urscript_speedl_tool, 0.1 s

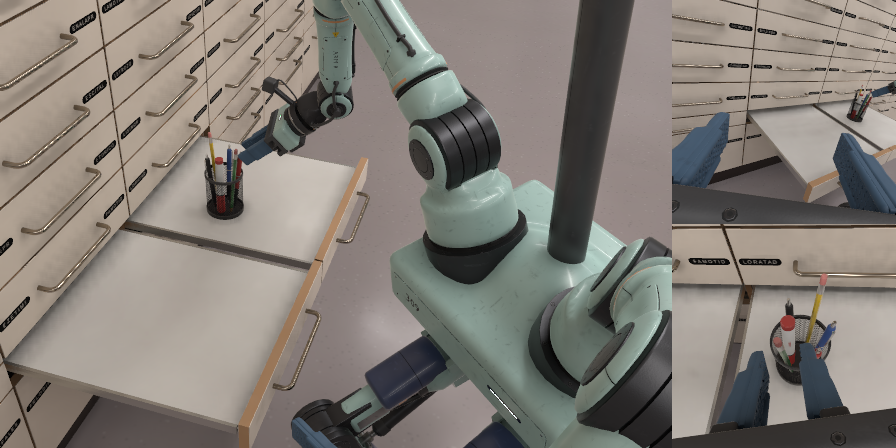R -130 733 1175, -75 65 11, 7 -9 99, 30. L -35 623 401, -66 7 75, 75 1 66, 94. Camera 1306, 4 61 79, 100 -7 0

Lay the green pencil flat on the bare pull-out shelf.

speedl(in_tool([-0.003, 0.000, 0.045, 0.02, 0.00, 0.06]), a=5) # right
rq_move(185) # right
speedl(in_tool([0.000, 0.000, 0.000, 0.00, 0.00, 0.00]), a=5) # left
rq_move(0) # left
